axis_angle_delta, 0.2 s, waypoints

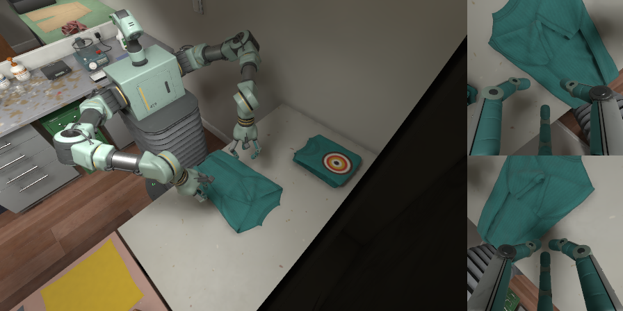R 594 -154 127, 7 35 -94, 20 -92 -33, 15, tips 0 -16 147, 13 8 147, -13 8 147. L 584 75 141, 7 -13 -99, -22 -97 12, 55, tips 0 36 146, 31 -18 147, -31 -17 147. Base. Camera 1027 -344 901, -48 39 -78, 68 73 -6

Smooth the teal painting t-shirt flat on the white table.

right position: 0.0 0.1 0.0; gripper: 1.5; thumb: 0.0 -0.1 0.0; index: 0.0 0.0 0.0; middle: 0.0 0.0 0.0
left position: 0.1 0.1 -0.1; gripper: 5.6; thumb: 0.0 0.0 0.0; index: 0.0 0.0 0.0; middle: 0.0 0.0 0.0
base: 4.0 -0.1 0.0
